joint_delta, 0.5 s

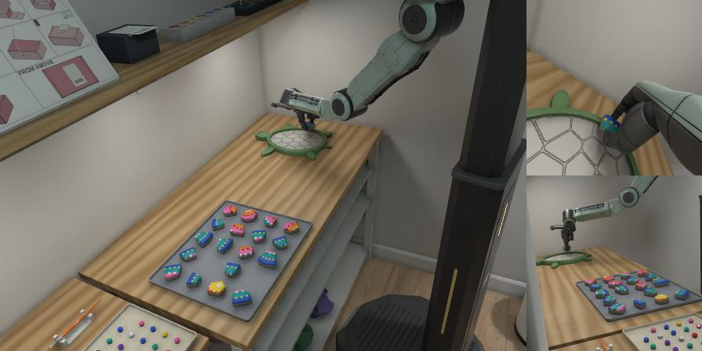R joints 17 36 47 -52 -69 83, 690 -348 66, 3 -25 -97, 7 -96 25, 17, tips 20 30 148, 20 79 150, 8 54 76, -14 51 67. Torso joints 751. Base. Camera -294 1056 893, 57 -62 -53, -77 -63 -9

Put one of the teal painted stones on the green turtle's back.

R499518430485532547485t502516496i502485496m500499501r500499501 B500500500
